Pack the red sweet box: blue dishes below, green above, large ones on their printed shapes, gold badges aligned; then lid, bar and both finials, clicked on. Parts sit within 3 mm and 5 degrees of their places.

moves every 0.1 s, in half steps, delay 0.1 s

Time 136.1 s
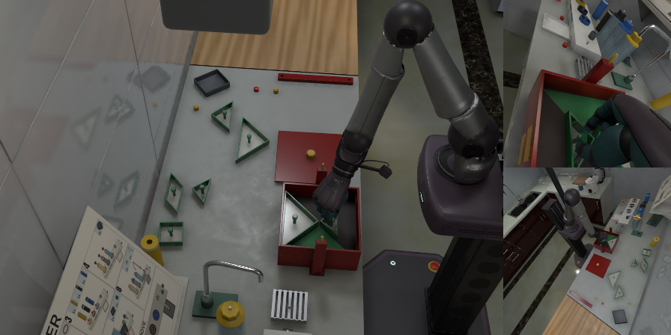C550 R556815472500600499442500419003t515534624i516560625m506545563r490543556l478541551e584677498

R502498500t500499500i500501500
R502496500t500497500i500503500
R498484500t500496500i500504500
R488470500500502500500t500499500i500501500
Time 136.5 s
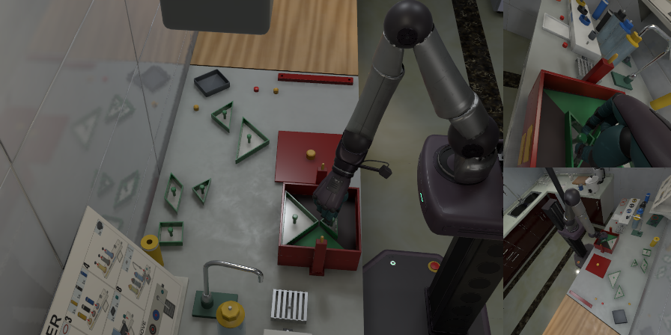C550 R555814472500600499442500419008t515531624i516563625m506545562r490543556l478541551e584677498

R464454501500506500500t500497500i499502500m500500502r500499502l500499501
R437444501500512500500t500498500m500497504r500497503l501497503
R405444500500516500500m500499507r500498506l500498505
R383450501500522500500m500500504r500499504
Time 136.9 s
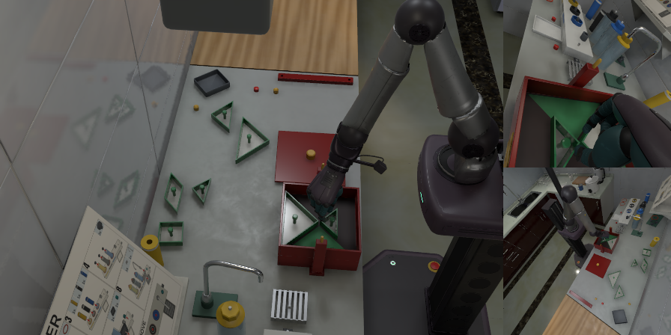C550 R545806472501600500437500422010t515529624i515565625m507543568r490540560l478539555e590673495

R365460500500524502500m500500503r500500503l501500503
R359470501500526502500m500501504r500500502l501500502
R355478501500526502500r500500502
R353482501500526502500m500501504r500500502l500500502
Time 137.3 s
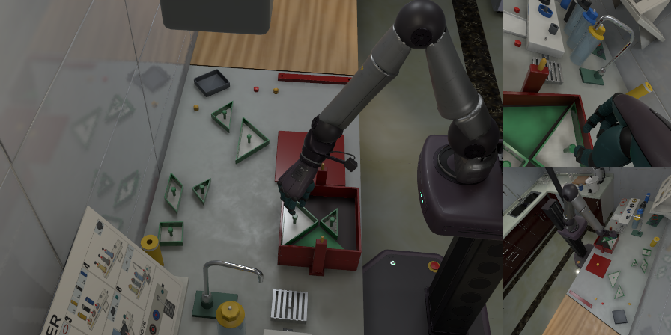C550 R523802472500600500427500431010t515529624i515565625m507544572r490540563l479539557e587674492

R353488501500526502500r500500502
R352494500500526502500r500500502
R352498500500526502500m499500501r500500502l500500501
R352504500500526502500
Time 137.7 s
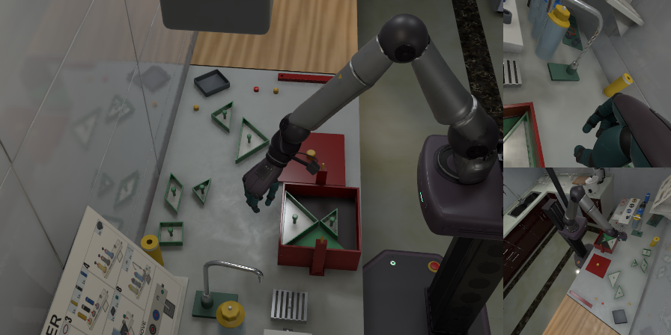C550 R503801472500600500420500441010t515529624i515565625m507544573r490540565l479539559e578681486

R352508500500526502500e432570453
R354512499500528502500m500500501e430578450
R354516499500528502500e430588448
R354520499500526502500e429600446
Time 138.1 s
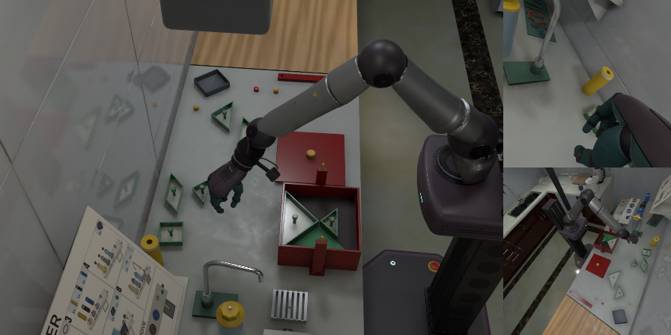C550 R480803472500600500412500453010t515529624i515565625m506544574r490540566l478539559e567692478

R355528501500526502500e430616450
R359536501500524502500e431632458
R367548501500524502500e435646467
R381558499500522502500e442652480
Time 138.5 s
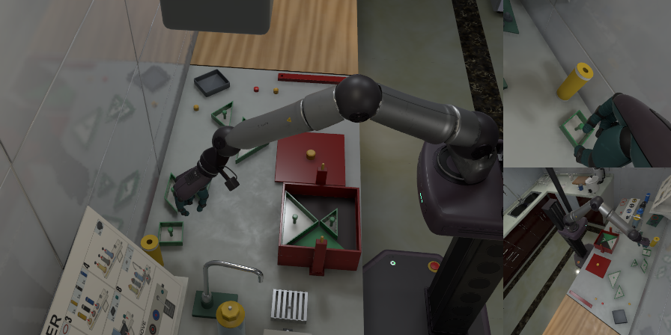C550 R454809473500600500406500466010t515529624i515565625m506544574r490540566l478539559e556711471

R413562499500516502500
R445558498500510502500
R474540500
hold
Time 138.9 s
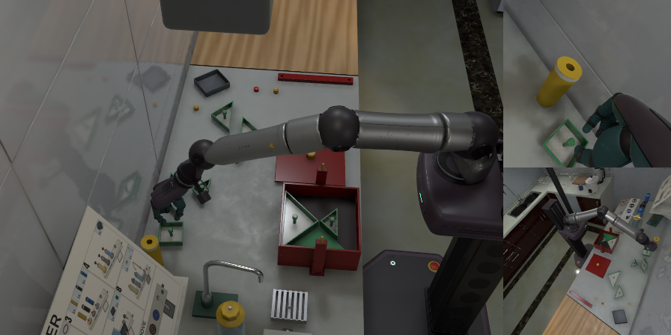C550 R445817472500600500404500472010t515529624i515565625m506544574r490540566l478539559e550728470

hold
R501502504
hold
hold
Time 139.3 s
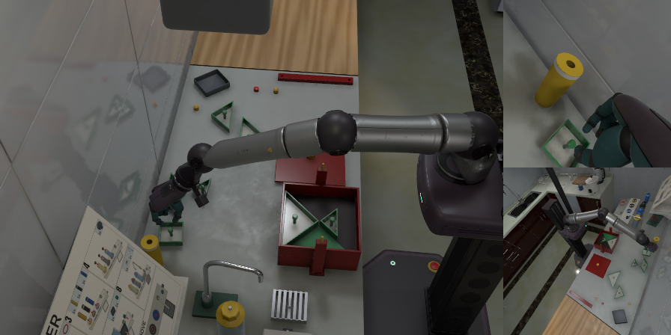C550 R444818472500600500404500472010t515529624i515565625m506544574r490540566l478539559e550730470

R503510504500502500500
R503520506
R503536506
R503544504
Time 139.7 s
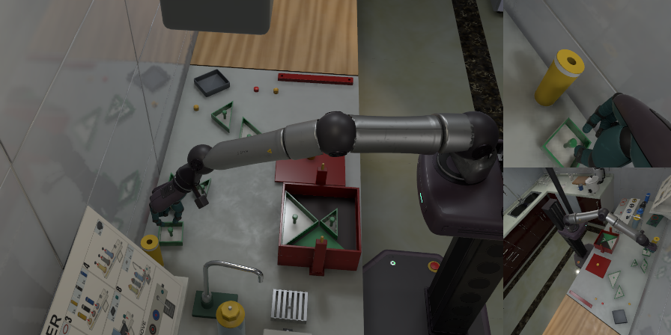C550 R444822473500600500404500473010t515529624i515565625m506544574r490540566l478539559e550732470

R505546503
R504538501t500505500i501495500
R502524502
R502514502i501495500
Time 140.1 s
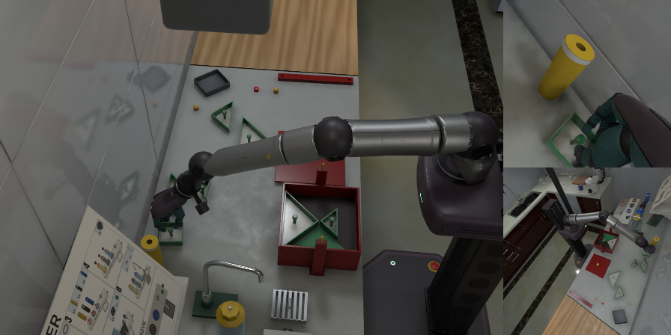C550 R445827473500600500404500473005t515532624i516561626m506544574r490540566l478539559e549736471

Rt500504500i500495500
Rt500501499i500498499
Rt501506498i501494498m500500498r500500498l500501499
Rt501508497i502492497m500500497r500500497l501501497
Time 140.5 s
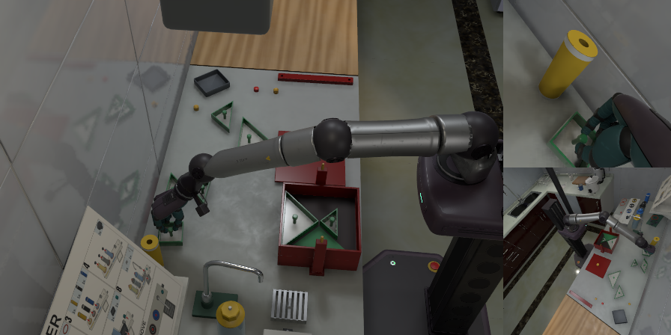C550 R444828473500600500404500473004t515533624i516560625m506544574r490540566l478539559e549737471

hold
Rm500500497r500500497l501501497
Rm500500497r500500497
Rm500500497l500500498
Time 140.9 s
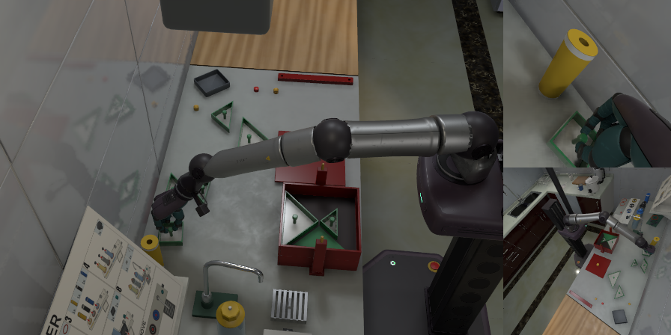C550 R445828473500600500404500473003t515534624i517559625m506544570r490540562l479540555e549737471

R502494502m500500497r500500497l500500498
R502480502
R504462501m500500497r500501497l500501498
R508432501498500500500
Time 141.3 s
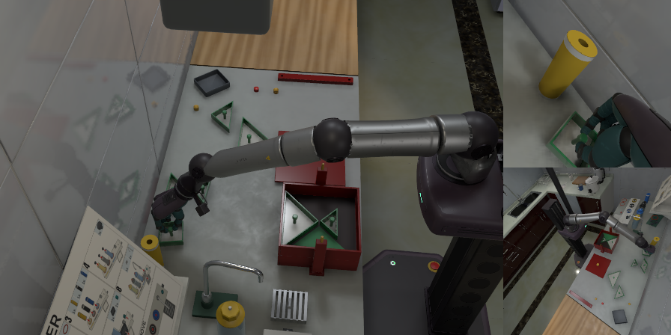C550 R445825473500600500404500473003t515534624i517559625m506544567r491541558l479541553e549735471

R516408498498498500500i500492497m500500497r499501498l500501498e515428494
R537392491500494500500e527396490
R562388483500490500500m500501497r499501499l500501499
R592398476500484500500
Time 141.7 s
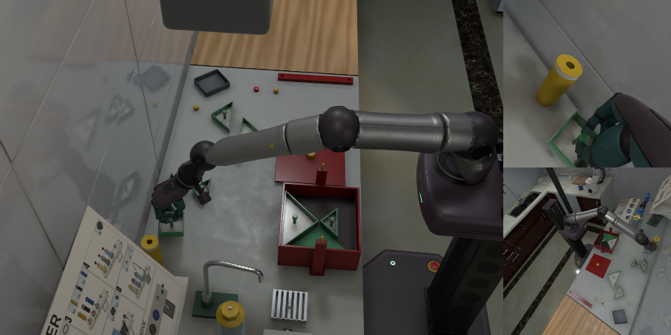C550 R450810471499600500405500470003t515533624i516559625m506545563r490542557l478542551e553721469

R615414473500480498500
R632434475500478498500i501493498r500501499
R642448475500476498500
R645458483500474498500e574386536
